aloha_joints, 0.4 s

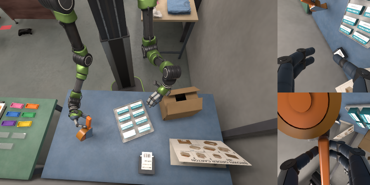R joints 38 3 56 131 -61 103, 554 -329 1000, 77 63 -12, -59 63 -51, 16, tips 0 -16 144, 12 17 147, -12 16 146. L joints 5 8 113 13 -107 -66, 571 136 1170, 43 -72 -55, -12 56 -82, 40, tips 0 29 145, 12 -27 146, -12 -28 146. Torso joints 831. Base. Camera 811 16 1910, -42 7 -91, 23 97 -3
[0.090, 0.142, 1.975, 0.220, -1.865, -1.158, 0.31, 0.000, 0.029, 0.145, 0.012, -0.027, 0.146, -0.012, -0.028, 0.146, 0.668, 0.046, 0.983, 2.283, -1.060, 1.799, 0.13, 0.000, -0.016, 0.144, 0.012, 0.017, 0.147, -0.012, 0.016, 0.146, 0.831, 0.000, 0.000, 0.000]

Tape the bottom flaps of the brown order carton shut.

[0.080, 0.147, 1.976, 0.219, -1.856, -1.168, 0.48, 0.000, 0.042, 0.145, 0.012, -0.041, 0.146, -0.012, -0.041, 0.146, 0.677, 0.052, 0.988, 2.281, -1.095, 1.737, 0.01, 0.000, 0.004, 0.135, 0.012, -0.002, 0.139, -0.012, 0.001, 0.140, 0.831, 0.000, 0.000, 0.000]
